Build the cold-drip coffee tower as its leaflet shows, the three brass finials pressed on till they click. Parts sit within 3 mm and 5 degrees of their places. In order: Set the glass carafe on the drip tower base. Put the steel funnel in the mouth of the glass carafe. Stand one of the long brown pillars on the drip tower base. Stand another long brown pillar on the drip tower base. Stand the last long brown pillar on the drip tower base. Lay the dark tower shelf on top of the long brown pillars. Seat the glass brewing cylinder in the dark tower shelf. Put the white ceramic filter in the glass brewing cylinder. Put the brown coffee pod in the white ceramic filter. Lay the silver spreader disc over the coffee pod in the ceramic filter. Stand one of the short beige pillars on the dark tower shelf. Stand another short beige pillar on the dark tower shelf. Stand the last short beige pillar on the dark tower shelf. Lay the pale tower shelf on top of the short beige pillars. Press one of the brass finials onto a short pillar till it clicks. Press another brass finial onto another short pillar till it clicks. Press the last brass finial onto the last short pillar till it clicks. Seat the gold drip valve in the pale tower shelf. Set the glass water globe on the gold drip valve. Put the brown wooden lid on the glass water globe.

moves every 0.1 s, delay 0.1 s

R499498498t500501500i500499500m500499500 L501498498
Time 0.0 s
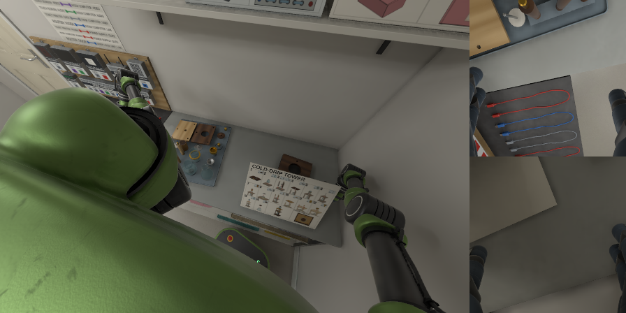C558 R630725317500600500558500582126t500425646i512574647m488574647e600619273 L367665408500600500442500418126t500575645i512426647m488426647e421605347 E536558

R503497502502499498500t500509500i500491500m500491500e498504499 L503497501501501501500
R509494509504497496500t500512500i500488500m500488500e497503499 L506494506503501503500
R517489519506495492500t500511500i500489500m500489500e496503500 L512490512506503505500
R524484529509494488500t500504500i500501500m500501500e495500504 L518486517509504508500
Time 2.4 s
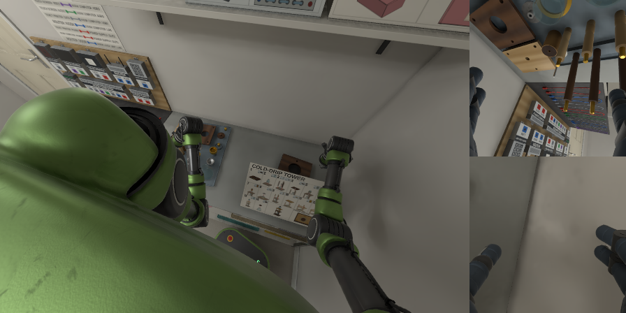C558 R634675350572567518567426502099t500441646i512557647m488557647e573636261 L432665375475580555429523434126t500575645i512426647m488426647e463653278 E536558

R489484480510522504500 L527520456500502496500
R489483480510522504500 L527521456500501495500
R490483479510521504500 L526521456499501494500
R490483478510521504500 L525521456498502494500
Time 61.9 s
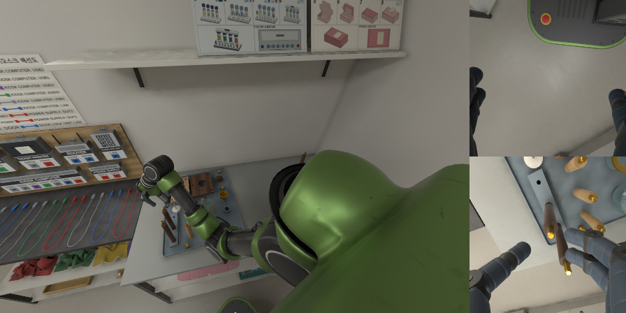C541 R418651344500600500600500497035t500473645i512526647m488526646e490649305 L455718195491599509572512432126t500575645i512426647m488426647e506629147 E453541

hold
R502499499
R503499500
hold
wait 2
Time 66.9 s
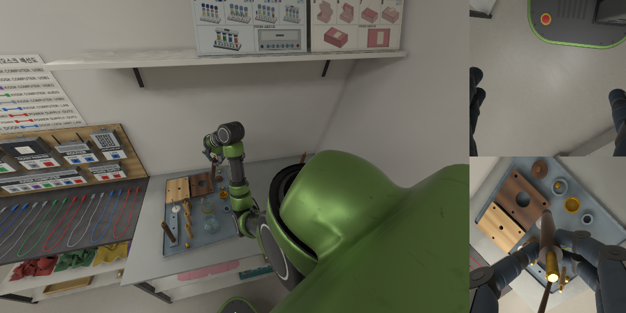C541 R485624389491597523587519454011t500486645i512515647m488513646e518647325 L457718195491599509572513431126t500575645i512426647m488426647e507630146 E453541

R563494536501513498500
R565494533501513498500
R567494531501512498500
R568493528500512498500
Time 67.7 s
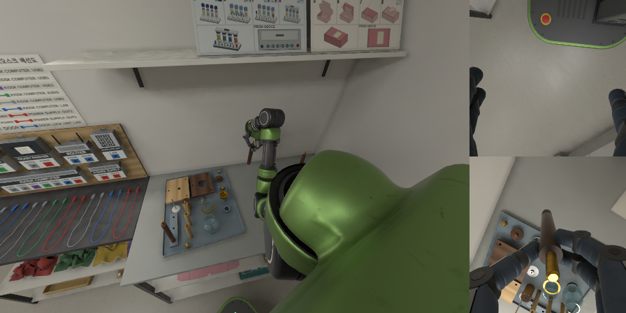C541 R533620410501597523570516430011t500486645i512515647m488513646e539639336 L457718195491599509572513431126t500575645i512426647m488426647e507630146 E453541

R572493513499512499500
R573494510498512499500
R573493508497513499500
R573493505497513499500
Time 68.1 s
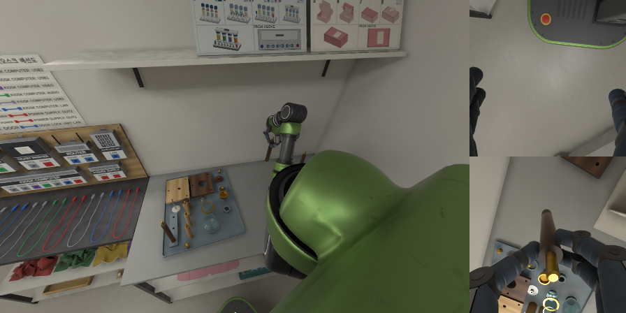C541 R558618415505598520559513420011t500486645i512515647m488513646e551634339 L457718195491599509572513431126t500575645i512426647m488426647e507630146 E453541

R573493503496512499500
R573494502495512500500
R573494502493512501500
R574493502491512503500
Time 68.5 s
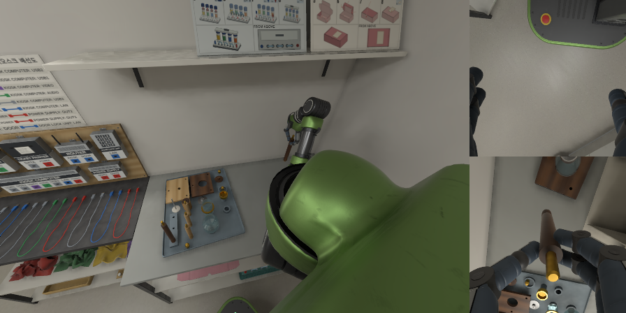C541 R584617416507599512546508412011t500486645i512515647m488513646e564627342 L457718195491599509572513431126t500575645i512426647m488426647e507630146 E453541

R574493502490512504500t500513495i500486494m500491497
R574495502489512504500
R573500502490512504500
R571509502493512503500
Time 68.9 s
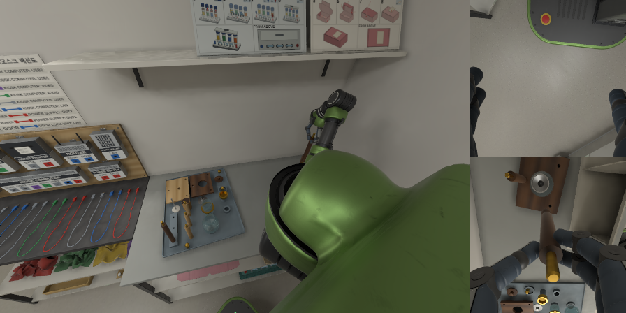C541 R611616416502600498533498406011t500486645i512514647m488513646e578613344 L457718195491599509572513431126t500575645i512426647m488426647e507630146 E453541

R567521502497512501500
R558537501500512499500
R546551501501511499500
R531562501501509499500
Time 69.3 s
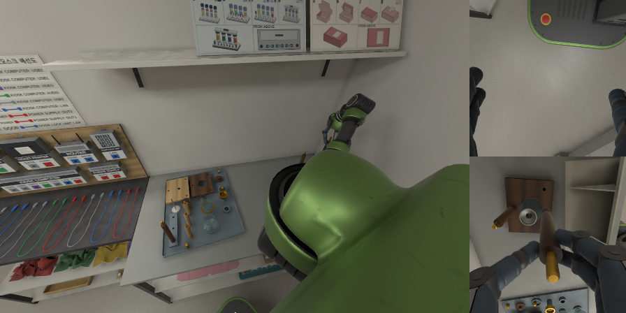C541 R632627417500600495519495402011t500486645i512514647m488513646e586607342 L457718195491599509572513431126t500575645i512426647m488426647e507630146 E453541

R518569501500507499500
R508571500
R501568500
R498555500
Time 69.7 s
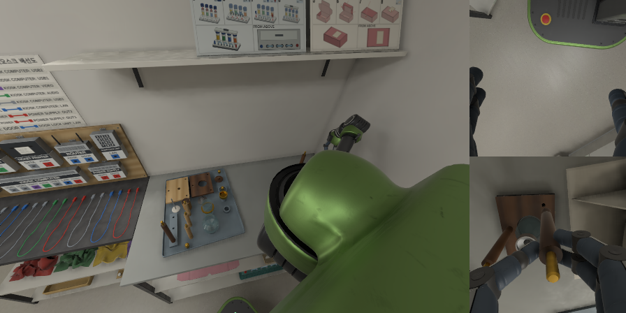C541 R637651417499600494513494401011t500486645i512514647m488513646e585613338 L457718195491599509572513431126t500575645i512426647m488426647e507630146 E453541

R498540500
R498521500
R498509499
hold
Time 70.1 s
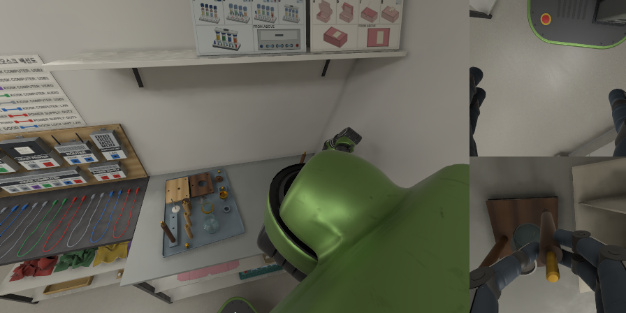C541 R637662417500600495513495401011t500486645i512514647m488513646e584616337 L457718194491599509572513431126t500575645i512426647m488426647e507630146 E453541

R499499499
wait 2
R499500499501500499500
R499502499502500499500
R498503499
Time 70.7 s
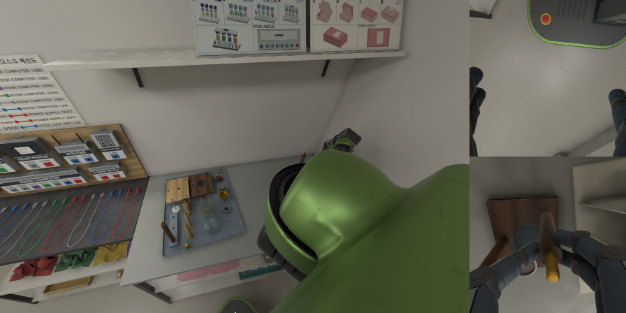C541 R637662417501600495513495401011t500486645i512514647m488513646e583617337 L457718195491599509572513431126t500575645i512426647m488426647e507630146 E453541

R499503499
R499503499
R499503499
R499503499
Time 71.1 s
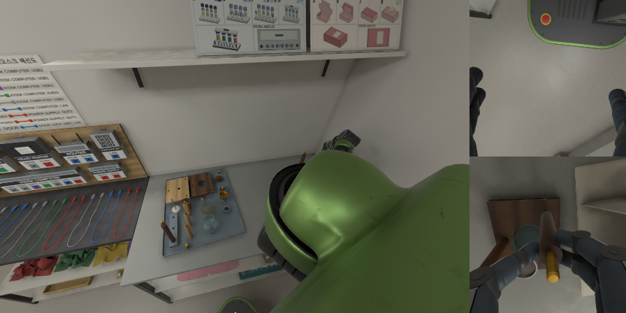C541 R637664417501600496513496401011t500486645i512514647m488513646e583618336 L457718195491599509572513431126t500575645i512426647m488426647e507630146 E453541

R499503499
R499504499
R499505499
R499505499
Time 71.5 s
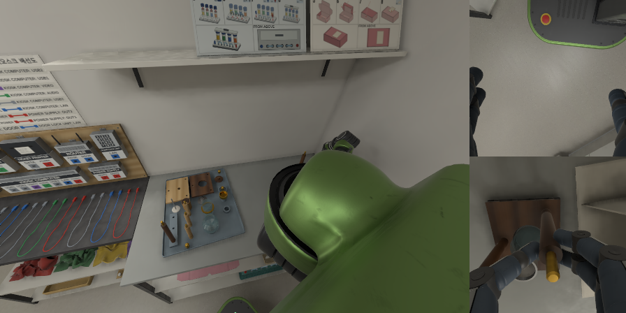C541 R637665417501600496513496401011t500486645i512514647m488513646e583618336 L457718195491599509572513431126t500575645i512426647m488426647e507630146 E453541

R499504499
R499502499
R499501499
hold
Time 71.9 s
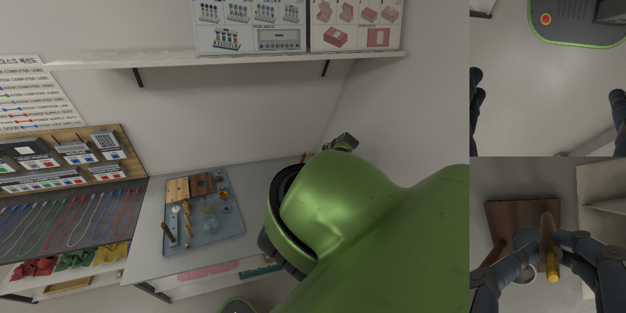C541 R637667417501600496513496401011t500486645i512514647m488513646e583619336 L457718195491599509572513431126t500575645i512426647m488426647e507630146 E453541

R499500500
hold
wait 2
Rt500510497i500489496m500493498
Rt500503499i500496499m500498499
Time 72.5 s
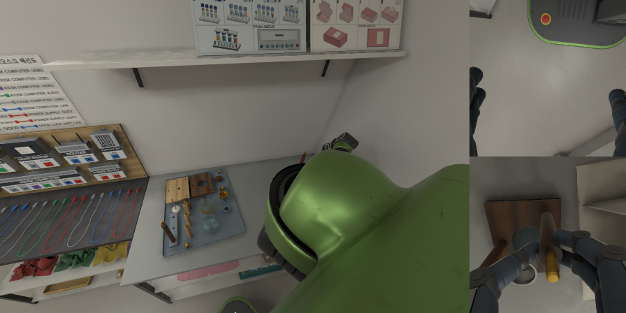C541 R637667417501600496513496401013t500484645i512515647m488514646e583619336 L457718195491599509572513431126t500575645i512426647m488426647e507630146 E453541

Rt500499500i500501500m500501500
Rt500498500i500502500m500502500
Rt500497500i500503500m500503500
Rt500496500i500504500m500504500
Rt500490500i500510499m500510500
Rt500493500i500508499
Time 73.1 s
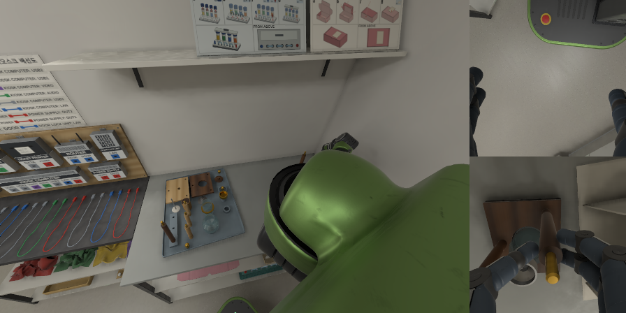C541 R637667417501600496513496401022t500480645i512520647m488518646e583619336 L457718195491599509572513431126t500575645i512426647m488426647e507630146 E453541

Rt500495500i500505499
Ri500501500
R500497499
R500488499
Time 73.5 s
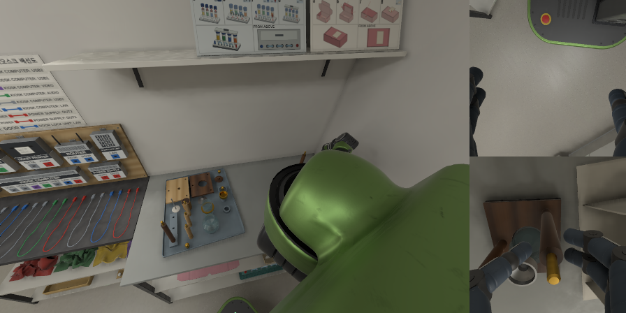C541 R637667417501600496513496401033t500475645i512525646m488525646e583619336 L457718195491599509572513431126t500575645i512426647m488426647e507630146 E453541

R499475499
R499460499
R497450499t500499500i500501500m500501500
R490449497500498500500
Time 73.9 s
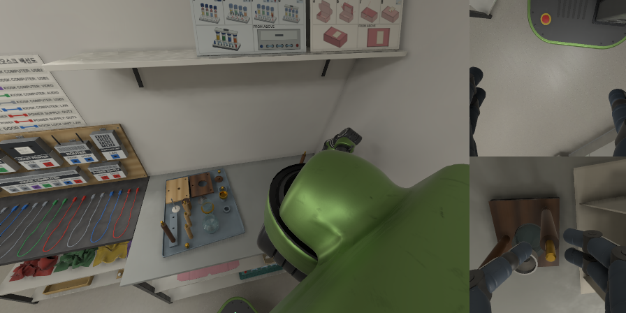C541 R637656417501600497513496401033t500475645i512524646m488525646e584617337 L457718194491599509572513431126t500575645i512426647m488426647e507630146 E453541

R479455494500495500500
R466470491500493500500t500499500
R455484488500491500500
R444494485500489500500
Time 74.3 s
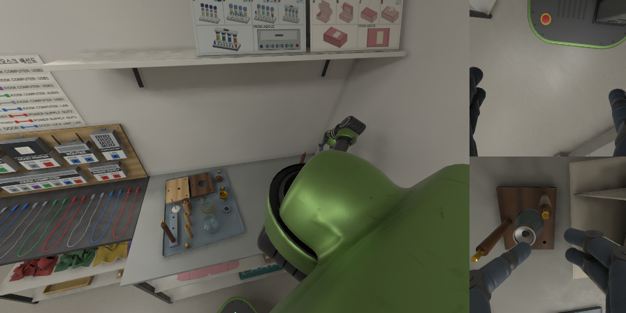C541 R627644415502600497520497402035t500473645i512525646m488526646e580621336 L457718195491599509572513431126t500575645i512426647m488426647e507630146 E453541

R436498483500488501500
R432500482499487501500
R430500482499487501500
R430500481499487501500
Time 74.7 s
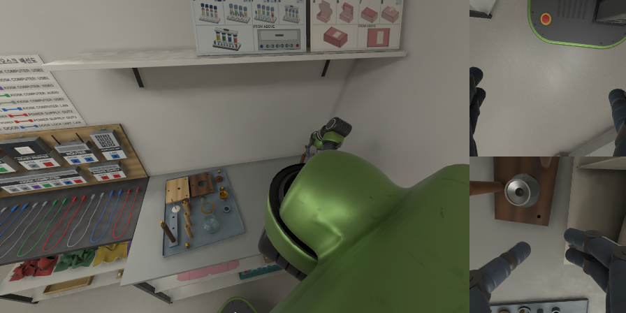C541 R605643409502600498535497406035t500473645i512525646m488526646e569633333 L457718195491599509572513431126t500575645i512426647m488426647e507630146 E453541

R430500481500487501500
R430501481503487500500
R430501481506487498500
R430501480508487498500
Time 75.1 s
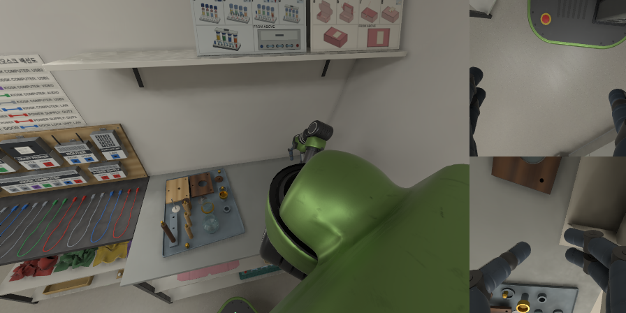C541 R581643403504600502549500413035t500473645i512525646m488526646e558642327 L457718195491599509572513431126t500575645i512426647m488426647e507630146 E453541

R430500480508487499500
R430500479507487499500
R431500478506487500500
R432500477505486500500
